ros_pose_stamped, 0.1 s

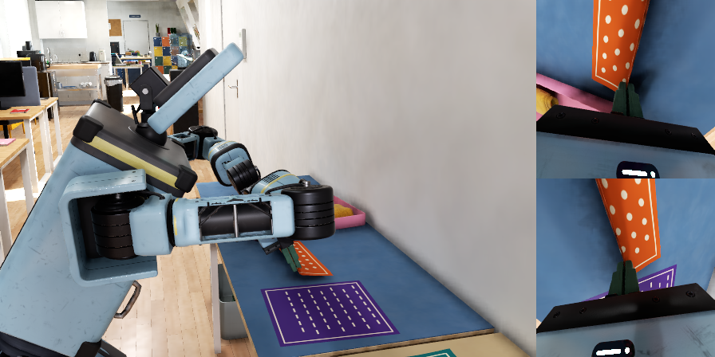R 471 8 31, 39 1 -92, 92 2 39, 2. L 459 208 32, 39 2 -92, -92 -3 -39, 2. Base. Camera 129 -1171 589, 22 94 -26, 97 -23 -1
right_pose: {position: {x: 0.4707, y: 0.0085, z: 0.0312}, orientation: {x: 0.685, y: 0.701, z: 0.142, w: 0.140}}
right_gripper: {position: 0.0019}
left_pose: {position: {x: 0.4591, y: 0.2080, z: 0.0321}, orientation: {x: -0.706, y: 0.680, z: -0.138, w: 0.146}}
left_gripper: {position: 0.0019}
base: {forward: 0.0000, left: 0.0000, turn_left: 0.000}

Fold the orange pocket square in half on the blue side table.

right_pose: {position: {x: 0.4600, y: 0.0079, z: 0.0242}, orientation: {x: 0.684, y: 0.700, z: 0.148, w: 0.144}}
right_gripper: {position: 0.0029}
left_pose: {position: {x: 0.4478, y: 0.2072, z: 0.0245}, orientation: {x: -0.705, y: 0.678, z: -0.142, w: 0.152}}
left_gripper: {position: 0.0029}
